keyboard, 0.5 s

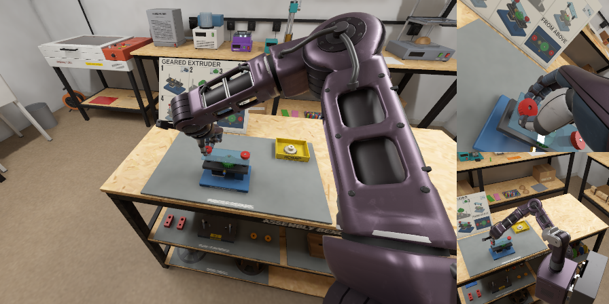R -64 361 418, -1 100 0, 30 0 96, 21, tips 12 22 104, 20 56 105, 5 56 105, -8 35 47, -18 35 42. Base. Head -24 42. Camera 491, 0 67 75, 100 0 0

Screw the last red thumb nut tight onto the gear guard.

> e25 thumb -2 -16 4 index 2 9 2 middle 0 7 3
